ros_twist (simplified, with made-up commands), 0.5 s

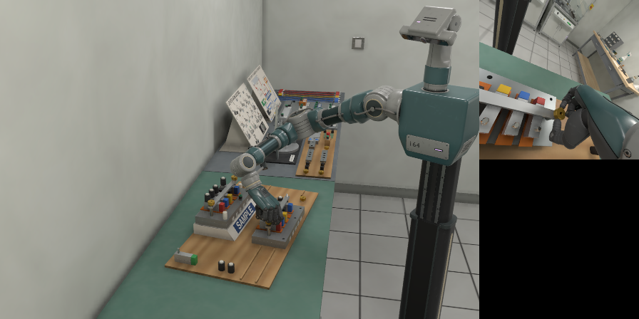R 368 -398 85, 5 0 -100, -7 100 0, 12, tips 18 28 106, 17 68 108, 6 43 74, -10 40 66, -21 39 59. Base. Camera 1581 572 959, -69 -62 -38, -67 74 -1

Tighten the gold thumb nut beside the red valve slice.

twist: {linear: {x: -0.002, y: -0.003, z: -0.002}, angular: {x: 0.04, y: 0.01, z: -1.01}}
gripper: {position: 0.000}
thumb: {thumb_x: 0.002, thumb_y: 0.032, thumb_z: -0.015}
index: {index_x: 0.009, index_y: -0.037, index_z: -0.018}
middle: {middle_x: 0.001, middle_y: -0.001, middle_z: -0.006}
ring: {ring_x: 0.000, ring_y: 0.000, ring_z: -0.005}
little: {little_x: -0.001, little_y: 0.000, little_z: -0.006}
cmd_vel: {linear: {x: 0.000, y: 0.000}, angular: {z: 0.000}}
